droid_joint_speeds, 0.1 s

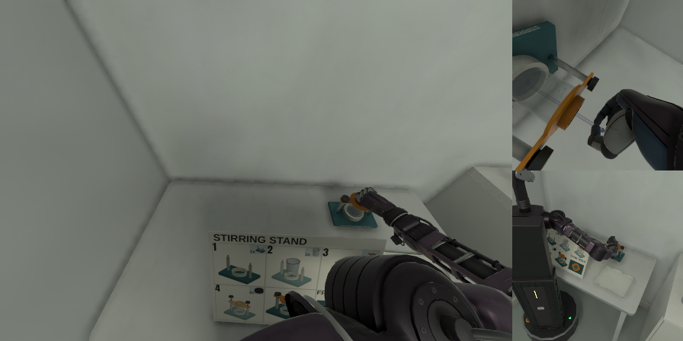R joints 108 135 -140 96 38 26 -55, 243 -583 158, 62 -75 -23, 77 64 1, 0, tips 15 32 90, 16 44 92, 5 38 54, -8 35 48, -18 35 44. Torso joints 690. Base. Head -30 46. Camera 118 -44 662, 60 -35 -72, -50 -87 0

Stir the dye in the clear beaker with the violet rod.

[-0.04, -0.13, -0.01, -0.22, 0.00, 0.16, 0.14, 1.00, 0.000, 0.000, 0.000, 0.000, 0.000, 0.000, 0.000, 0.000, 0.000, 0.000, 0.000, 0.000, 0.000, 0.000, 0.000, 0.000, 0.000, 0.000, 0.00, 0.00, 0.00]
